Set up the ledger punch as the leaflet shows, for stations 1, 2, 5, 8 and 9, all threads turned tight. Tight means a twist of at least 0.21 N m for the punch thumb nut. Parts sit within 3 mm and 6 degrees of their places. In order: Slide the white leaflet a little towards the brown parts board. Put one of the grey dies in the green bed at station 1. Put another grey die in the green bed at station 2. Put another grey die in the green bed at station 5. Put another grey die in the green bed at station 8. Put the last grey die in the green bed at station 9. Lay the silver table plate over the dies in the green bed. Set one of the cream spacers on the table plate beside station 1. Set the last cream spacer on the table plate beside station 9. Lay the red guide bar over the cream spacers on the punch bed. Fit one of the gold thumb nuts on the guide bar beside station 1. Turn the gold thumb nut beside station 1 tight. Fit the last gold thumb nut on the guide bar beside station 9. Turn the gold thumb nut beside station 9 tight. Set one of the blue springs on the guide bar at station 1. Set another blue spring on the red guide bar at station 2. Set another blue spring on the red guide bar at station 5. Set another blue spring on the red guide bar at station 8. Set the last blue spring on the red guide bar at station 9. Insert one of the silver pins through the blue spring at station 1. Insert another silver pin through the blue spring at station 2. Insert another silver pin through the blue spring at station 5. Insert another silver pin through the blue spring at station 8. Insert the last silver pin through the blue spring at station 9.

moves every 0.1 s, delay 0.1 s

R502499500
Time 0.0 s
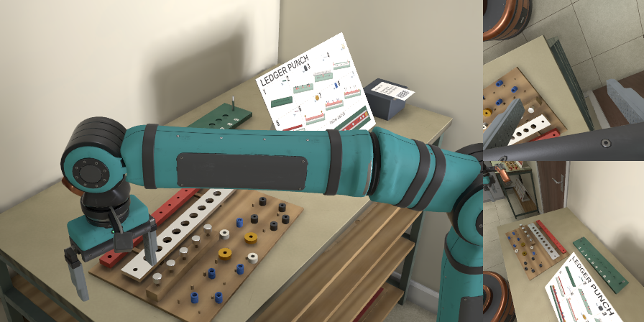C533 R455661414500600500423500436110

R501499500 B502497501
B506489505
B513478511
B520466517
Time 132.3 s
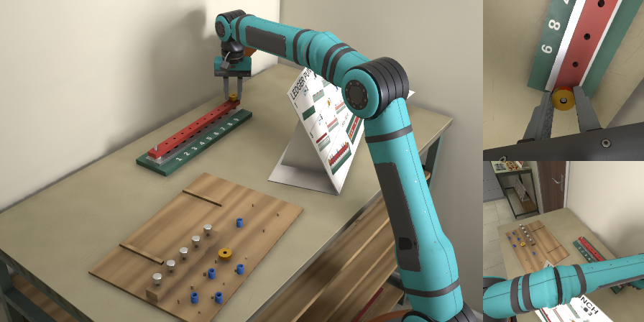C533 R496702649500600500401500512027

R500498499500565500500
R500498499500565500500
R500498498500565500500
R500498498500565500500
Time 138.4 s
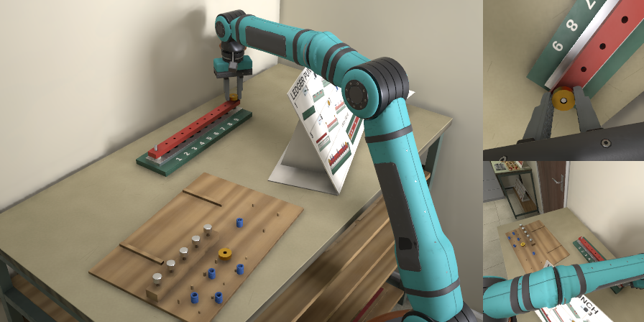C533 R496702649500600500401500483027

R500499499500565500500
R500499499500565500500
R500499499500565500500
R501499499500565500500
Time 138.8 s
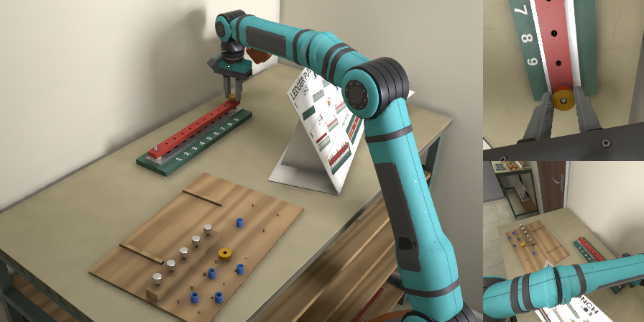C533 R496702649500600500418500557027

R501499499500565500500
R501499499500565500500
R501499499500565500500
R501499498500561500500
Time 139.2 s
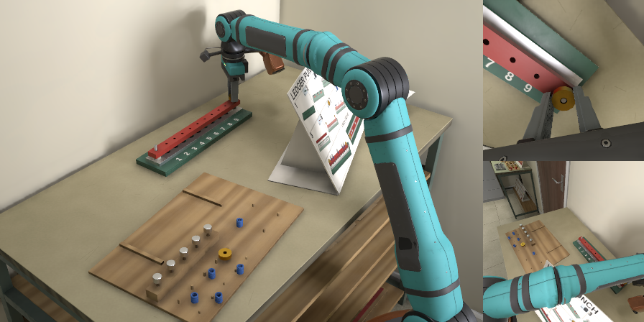C533 R496702649500600500483500599027

R501499498500543500500
R501499498500522500500
hold
hold
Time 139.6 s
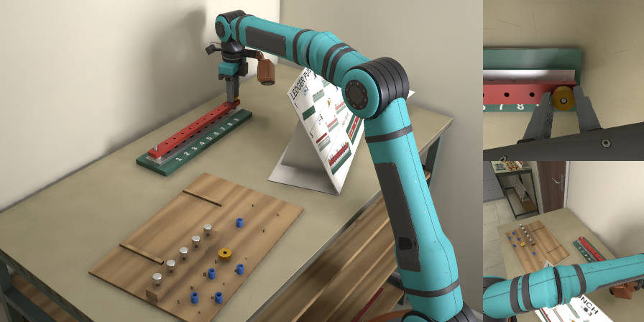C533 R496702649500600500539500592027

hold
R500498499500500500500
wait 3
R501499498500478500511
R501499498500456500500
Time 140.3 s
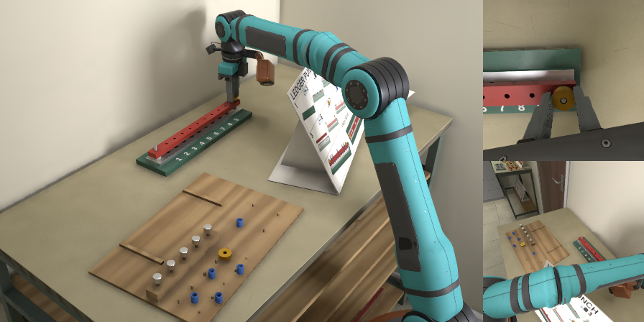C533 R496702649500600500540500592027

R501499498500438499500
R500498498500435499500
R500498498500435500500
R500498499500435500500
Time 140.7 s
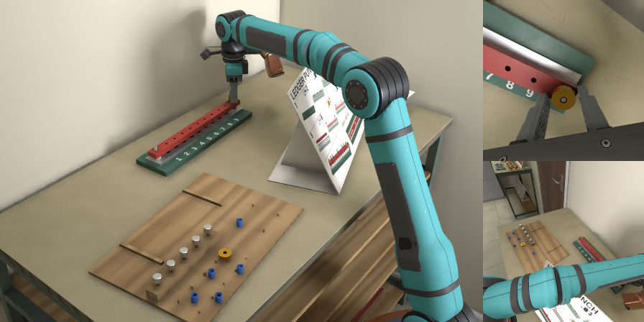C533 R496702649500600500481500598038

R500498499500435500500
R500499499501435500500
R500499498501435500500
R501498498501435501500
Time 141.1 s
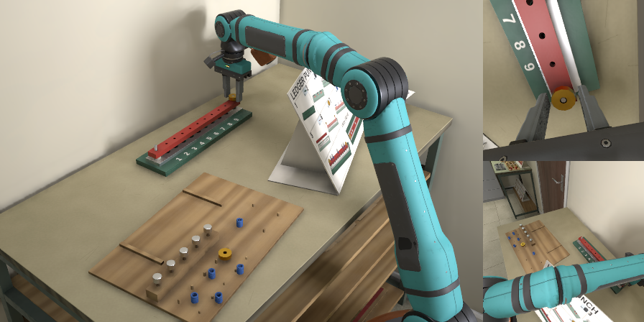C533 R496702649500600499417501556038

R500498499500435501500
R500498499500439500500
R500499499500457500500
R500498498500482500462
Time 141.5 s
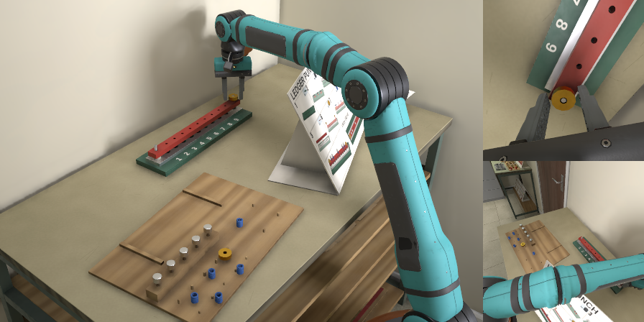C533 R496702649500600500402500482038

R501498499500516501500
R500498499500542500500
R500499499501559500500
R500498499501565500500
